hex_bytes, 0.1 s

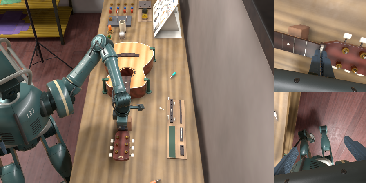R -567 1000 709, 0 100 0, -88 0 -48, 110. L -95 1218 1030, -5 99 13, -2 13 -99, 4. Base. Camera 2132, -1 69 72, 100 2 0

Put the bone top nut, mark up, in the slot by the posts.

8008008008008008000007F67F68047738337FFFFF800800800
